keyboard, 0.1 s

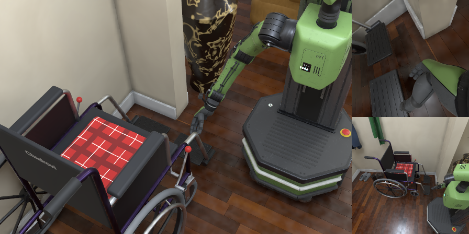R -6 1750 1341, -28 48 -83, -41 72 56, 74, tips 15 2 124, 21 91 125, 4 91 125, -13 92 121. Camera 1887, -5 77 64, 100 6 0

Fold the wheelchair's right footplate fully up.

> a6 f4 s8 e1
